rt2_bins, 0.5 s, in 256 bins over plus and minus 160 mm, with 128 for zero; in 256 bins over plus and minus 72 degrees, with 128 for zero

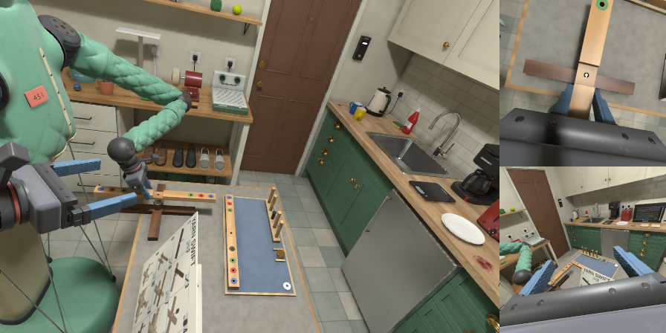R 464 -419 530, 70 69 -18, 71 -71 5, 110. L 431 28 100, 42 3 -90, 7 -100 0, 36. Camera 613 -803 872, 17 81 -57, 98 -6 21

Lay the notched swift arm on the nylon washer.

0 128 128 128 128 128 128 0 128 128 122 128 128 128 255
